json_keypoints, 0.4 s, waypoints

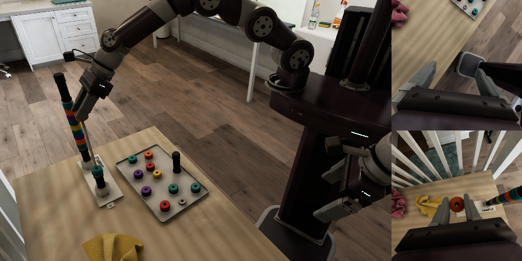R 577 -593 359, 61 -19 -77, -31 -95 -1, 35. L 421 59 327, -5 -40 -92, -98 -16 12, 94. Base. Camera 873 60 763, -63 -49 -60, -61 79 0
{"right": {"points": [503.6, -569.7, 451.3, 585.4, -566.6, 359.3, 568.7, -618.5, 358.9]}, "left": {"points": [426.7, 107.1, 436.7, 365.2, 50.2, 333.6, 476.9, 68.5, 319.9]}, "base": [0.0, 0.0, 0.000]}

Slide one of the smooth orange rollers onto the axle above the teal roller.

{"right": {"points": [510.5, -571.2, 447.6, 584.0, -584.1, 353.1, 577.8, -603.1, 353.0]}, "left": {"points": [426.3, 107.4, 436.8, 364.8, 50.5, 333.7, 476.5, 68.7, 320.1]}, "base": [-0.2, -0.1, 0.000]}
